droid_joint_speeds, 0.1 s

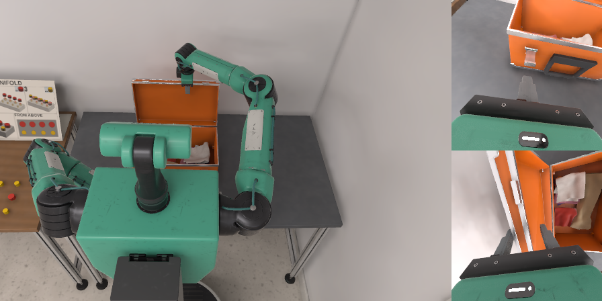R joints 106 10 -113 62 -80 69 -41, 787 -43 370, 30 0 -95, -95 -2 -30, 57. L joints 65 32 -124 134 -5 -101 118, 405 129 120, 78 2 -63, 3 -100 0, 0. Torso joints 817. Base. Camera -373 -112 1329, 64 -7 -77, -2 -100 8

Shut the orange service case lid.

[0.13, 0.14, -0.08, 0.47, -0.20, -0.15, 0.36, 0.48, 0.00, 0.00, 0.00, 0.00, 0.00, 0.01, 0.00, 1.00, 0.000, 0.000, 0.000, 0.00]
